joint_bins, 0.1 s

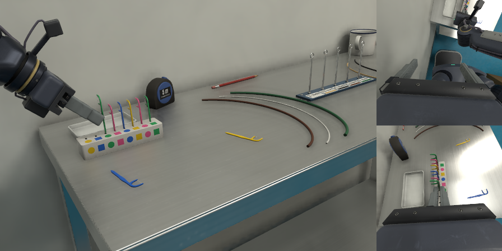R joints -29 57 15 97 -97 57 119, 537 58 866, 70 -12 -71, -17 -99 1, 5. L joints 41 -27 48 99 -1 92 3, 289 195 1176, 17 0 -99, 0 -100 0, 110. Torso joints 466. Camera 290 -514 1089, 58 72 -39, 76 -65 -6

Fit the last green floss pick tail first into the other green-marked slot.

128 129 128 128 127 128 129 0 128 128 128 128 128 128 128 255 128
